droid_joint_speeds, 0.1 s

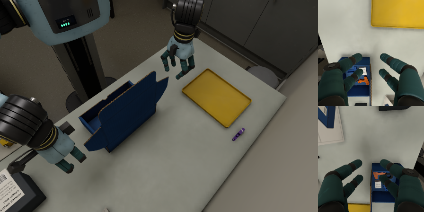R joints 102 41 -90 71 -81 97 22, 568 -252 203, 2 7 -100, -99 -15 -3, 34, tips 19 -25 131, 19 26 131, -19 25 131, -19 -25 131. L joints 94 43 -77 93 -86 101 60, 505 177 204, 4 -7 -100, 99 15 3, 35, tips 19 26 131, 19 -25 131, -19 -25 131, -19 25 131. Torso joints 612. Base. Camera 820 -186 739, -37 35 -86, 61 79 6

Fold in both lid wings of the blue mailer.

[-0.10, -0.22, 0.00, 0.17, -0.01, -0.14, 0.37, 0.77, 0.000, 0.000, 0.000, 0.000, 0.000, 0.000, 0.000, 0.000, 0.000, 0.000, 0.000, 0.000, -0.04, -0.52, -0.10, -0.33, -0.08, -0.05, 0.18, 0.78, 0.000, 0.000, 0.000, 0.000, 0.000, 0.000, 0.000, 0.000, 0.000, 0.000, 0.000, 0.000, 0.000, 0.000, 0.000, 0.00]
